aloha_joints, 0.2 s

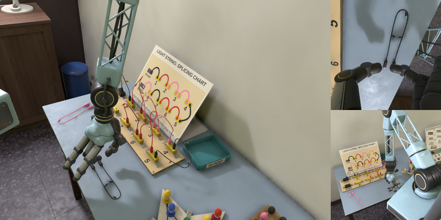R joints 21 59 4 134 31 -8 142, 407 -108 55, -10 2 -99, -97 20 10, 18, tips 0 -22 158, 30 124 157, 0 20 160, -30 124 157. Torso joints 711. Base. Camera -15 -559 751, 70 36 -61, 52 -85 9
[0.373, 1.036, 0.073, 2.332, 0.542, -0.144, 2.477, 0.12, 0.000, -0.022, 0.158, 0.030, 0.124, 0.157, 0.000, 0.020, 0.160, -0.030, 0.124, 0.157, 0.711, 0.000, 0.000, 0.000]

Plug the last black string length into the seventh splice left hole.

[0.373, 1.036, 0.073, 2.332, 0.542, -0.144, 2.477, 0.12, 0.000, -0.022, 0.158, 0.030, 0.125, 0.157, 0.000, 0.020, 0.160, -0.030, 0.124, 0.157, 0.711, 0.000, 0.000, 0.000]
